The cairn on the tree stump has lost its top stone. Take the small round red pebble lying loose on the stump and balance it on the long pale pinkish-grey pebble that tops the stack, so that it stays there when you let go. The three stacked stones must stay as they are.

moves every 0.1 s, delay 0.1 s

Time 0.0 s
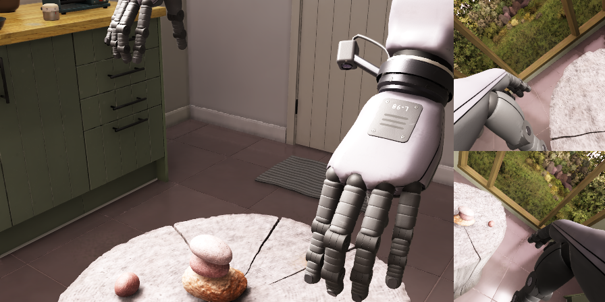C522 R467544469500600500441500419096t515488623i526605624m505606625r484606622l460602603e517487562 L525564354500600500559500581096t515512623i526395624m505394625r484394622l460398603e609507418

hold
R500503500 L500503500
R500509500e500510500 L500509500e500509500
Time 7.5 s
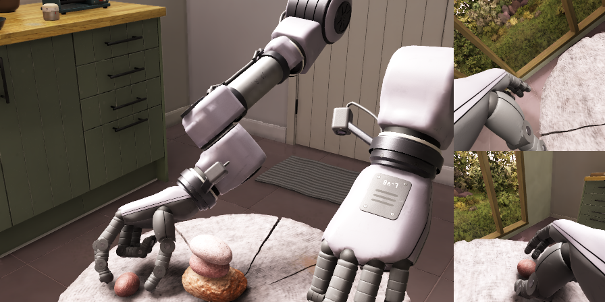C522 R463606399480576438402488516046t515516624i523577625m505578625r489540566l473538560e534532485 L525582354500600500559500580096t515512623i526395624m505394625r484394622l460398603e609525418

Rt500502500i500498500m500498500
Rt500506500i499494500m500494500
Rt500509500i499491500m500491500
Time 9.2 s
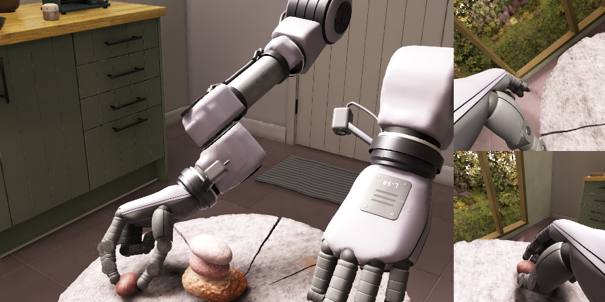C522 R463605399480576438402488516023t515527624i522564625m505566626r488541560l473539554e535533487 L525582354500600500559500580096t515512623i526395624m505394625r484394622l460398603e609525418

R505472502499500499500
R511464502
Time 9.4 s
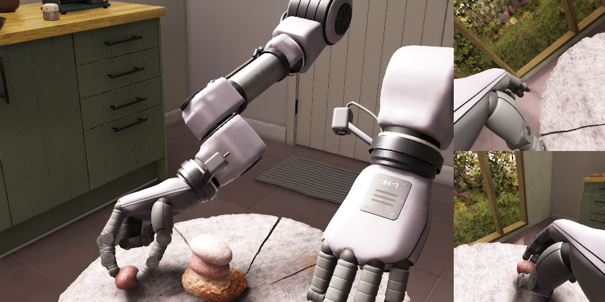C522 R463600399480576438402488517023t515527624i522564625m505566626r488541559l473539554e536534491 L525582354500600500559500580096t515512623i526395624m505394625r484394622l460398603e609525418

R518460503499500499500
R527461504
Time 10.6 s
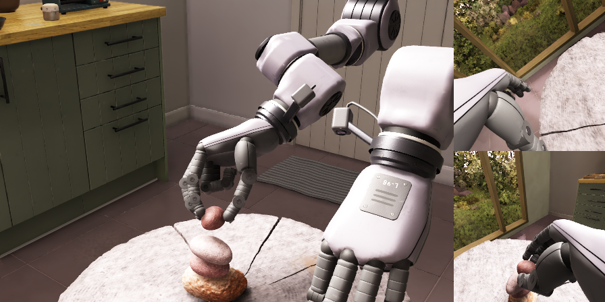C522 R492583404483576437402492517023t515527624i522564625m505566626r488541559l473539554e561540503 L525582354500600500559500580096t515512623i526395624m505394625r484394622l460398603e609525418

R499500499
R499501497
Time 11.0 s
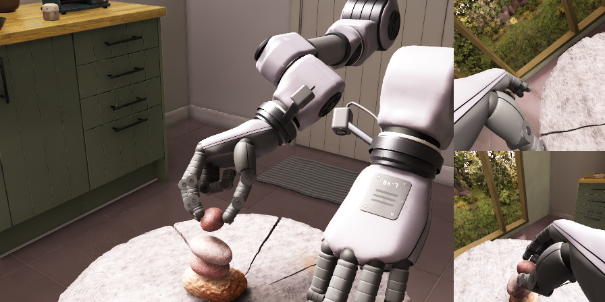C522 R491584402483576437402492517023t515527624i522564625m505566626r488541559l473539554e561540502 L525582354500600500559500580096t515512623i526395624m505394625r484394622l460398603e609525418

R497505493
R498505496
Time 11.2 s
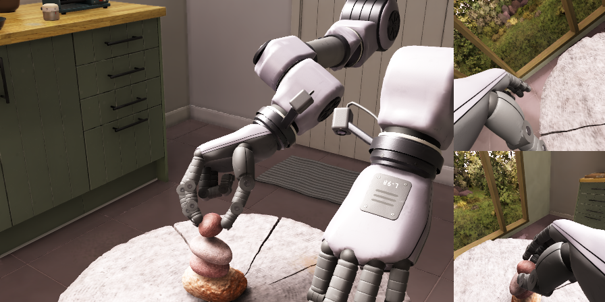C522 R490585401483576437402492517023t515527624i522564625m505566626r488541559l473539554e560540500 L525582354500600500559500580096t515512623i526395624m505394625r484394622l460398603e609525418

R499504499
R500503500
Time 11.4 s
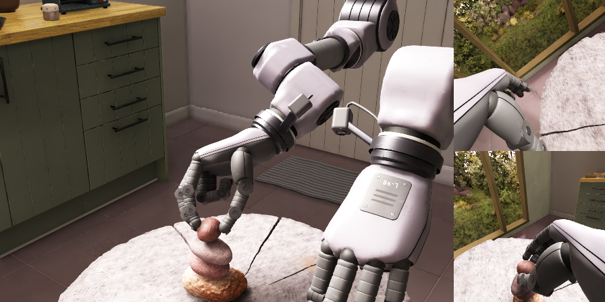C522 R490586400483576437402492517023t515527624i522564625m505566626r488541559l473539554e560539500 L525582354500600500559500580096t515512623i526395624m505394625r484394622l460398603e609525418

hold
hold
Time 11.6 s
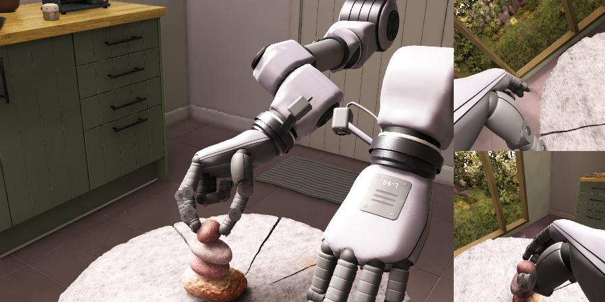C522 R490586400483576437402492517023t515527624i522564625m505566626r488541559l473539554e560539500 L525582354500600500559500580096t515512623i526395624m505394625r484394622l460398603e609525418

Rt501505499i500499500l500500499
Rt500502500m500499500l500500499
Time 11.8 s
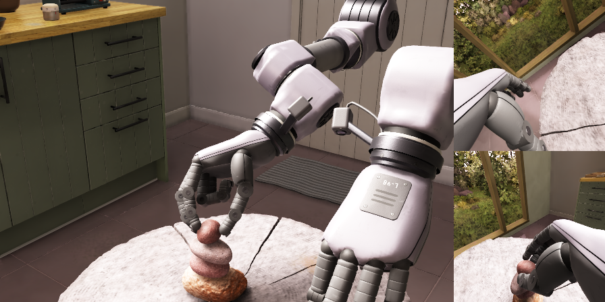C522 R490586400483576437402492517023t515527624i522564625m505566626r488541559l473539554e560539500 L525582354500600500559500580096t515512623i526395624m505394625r484394622l460398603e609525418

Rt500499500i500501500m500501500l500500501
Rl500500501
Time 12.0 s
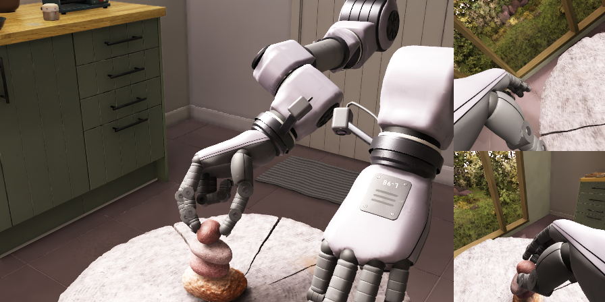C522 R490586400483576437402492517025t515526624i522564625m505567626r488541559l473539554e560539500 L525582354500600500559500580096t515512623i526395624m505394625r484394622l460398603e609525418

Rt500499500i500501500m500501500
Rt500499500i500501500m500501500
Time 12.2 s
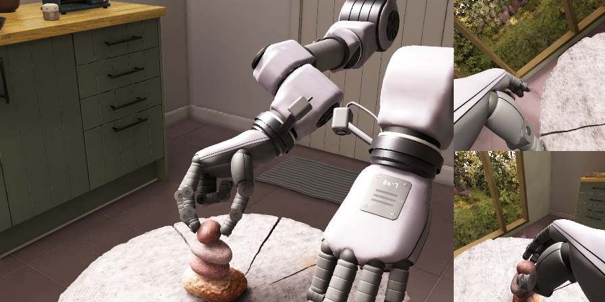C522 R490586400483576437402492517026t515525624i522565625m505568626r488541559l473539554e560539500 L525582354500600500559500580096t515512623i526395624m505394625r484394622l460398603e609525418

Rt500497500i500503500m500503500
Rt500494500i501508500m500507500r500499502l500500501
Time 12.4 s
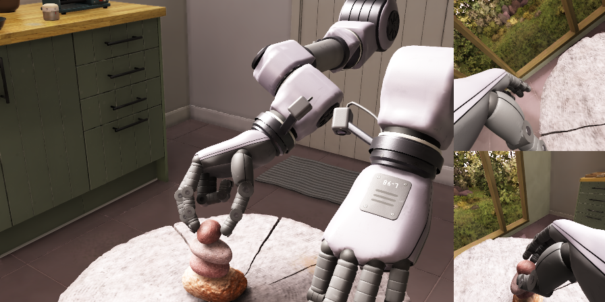C522 R490586400483576437402492517028t515524624i522566625m505569626r488541559l473539554e560539500 L525582354500600500559500580096t515512623i526395624m505394625r484394622l460398603e609525418

Rt500495500m500505500r500499504l500499503
Rr500499505l500499504
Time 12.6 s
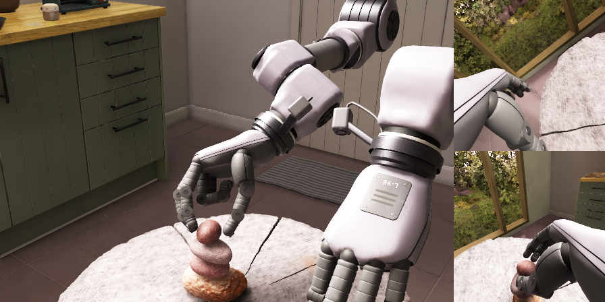C522 R490586400483576437402492517037t515520624i523572625m505573626r489540561l473538556e560539500 L525582354500600500559500580096t515512623i526395624m505394625r484394622l460398603e609525418

Ri500502500r500500504
Rr500500503l500500502
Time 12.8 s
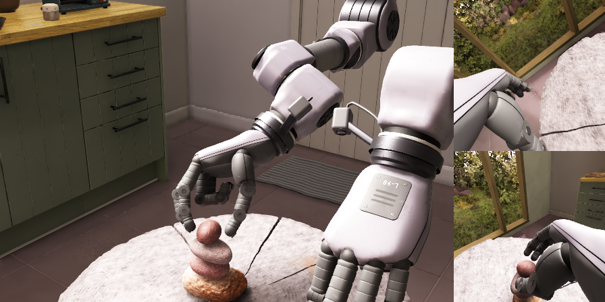C522 R490586400483576437402492517039t515520624i523573625m505574626r489540564l473538558e560539500 L525582354500600500559500580096t515512623i526395624m505394625r484394622l460398603e609525418

hold
hold
R500498501t500497500i500503500m500503499
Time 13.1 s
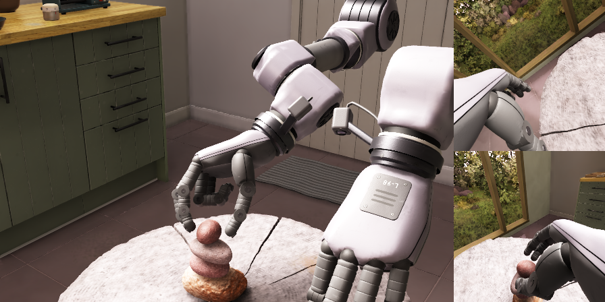C522 R490586400483576437402492517039t515519624i523574625m505574626r489540566l473538559e560539500 L525582354500600500559500580096t515512623i526395624m505394625r484394622l460398603e609525418

R500495501t500494500i501507500m500507499
R501490503t500491500i501509500m500510500
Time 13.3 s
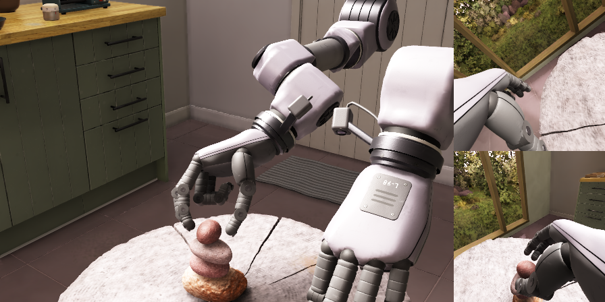C522 R490585401483576437402492517045t515517624i523577625m505577625r489540566l473538559e560539500 L525582354500600500559500580096t515512623i526395624m505394625r484394622l460398603e609525418

R502484506t500490500i501510500m500511500
R503479511m500507500
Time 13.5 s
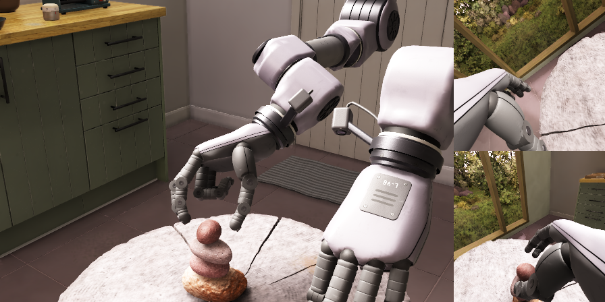C522 R491582402483576437402492517058t515511624i524584625m505584625r489540566l473538559e560540502 L525582354500600500559500580096t515512623i526395624m505394625r484394622l460398603e609525418

R504476514
R505475517t500498500
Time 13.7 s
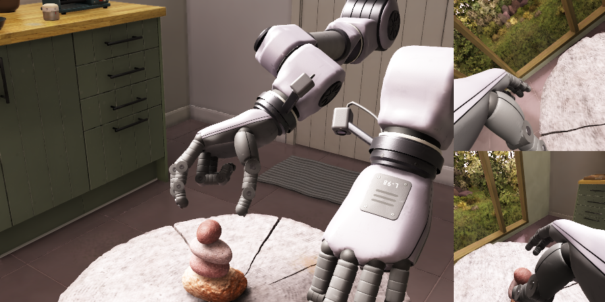C522 R491577405483576437402492517065t515507624i524587625m505587625r489540566l473538559e561540505 L525582354500600500559500580096t515512623i526395624m505394625r484394622l460398603e609525418

R505476519
R505482519
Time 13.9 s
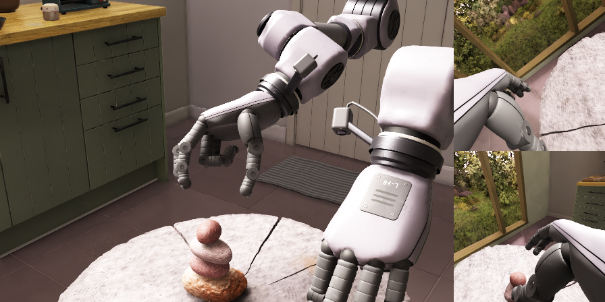C522 R493572409483576437402492517066t515506624i524587625m505587625r489540566l473538559e562540509 L525582354500600500559500580096t515512623i526395624m505394625r484394622l460398603e609525418

R504487515
R503491509
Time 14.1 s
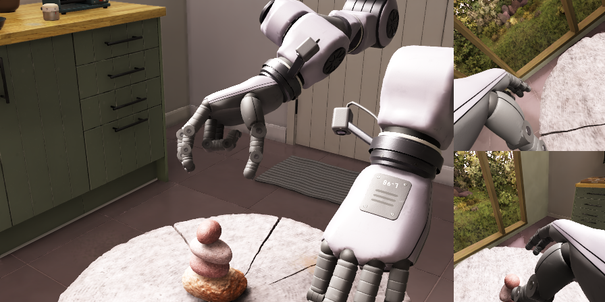C522 R493569412483576437402492517066t515506624i524587625m505587625r489540566l473538559e563540512 L525582354500600500559500580096t515512623i526395624m505394625r484394622l460398603e609525418

R502494506
hold
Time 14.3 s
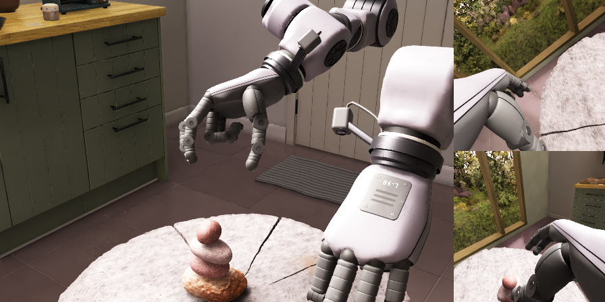C522 R494568413483576437402492517066t515506624i524587625m505587625r489540566l473538559e563540514 L525582354500600500559500580096t515512623i526395624m505394625r484394622l460398603e609525418

hold
hold
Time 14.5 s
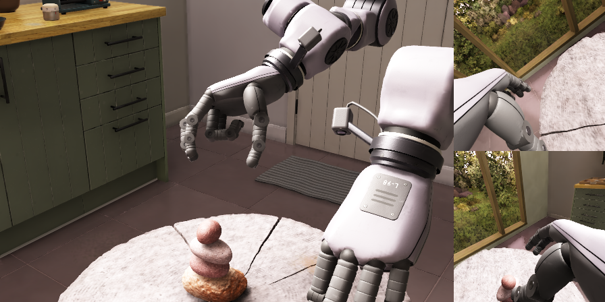C522 R494568414483576437402492517066t515506624i524587625m505587625r489540566l473538559e563540514 L525582354500600500559500580096t515512623i526395624m505394625r484394622l460398603e609525418

hold
hold
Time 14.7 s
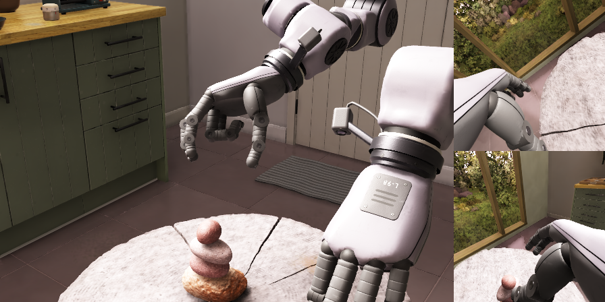C522 R494568414483576437402492517066t515506624i524587625m505587625r489540566l473538559e563540514 L525582354500600500559500580096t515512623i526395624m505394625r484394622l460398603e609525418

hold
hold
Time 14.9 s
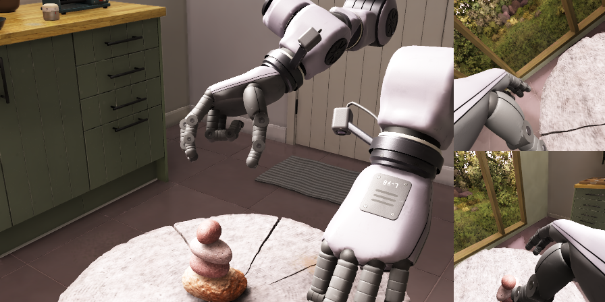C522 R494568414483576437402492517066t515506624i524587625m505587625r489540566l473538559e563540514 L525582354500600500559500580096t515512623i526395624m505394625r484394622l460398603e609525418

hold
hold
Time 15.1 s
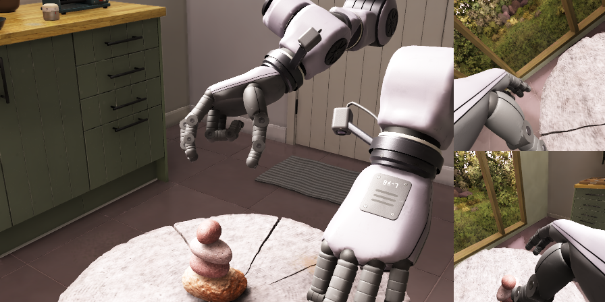C522 R494568414483576437402492517066t515506624i524587625m505587625r489540566l473538559e563540514 L525582354500600500559500580096t515512623i526395624m505394625r484394622l460398603e609525418

done
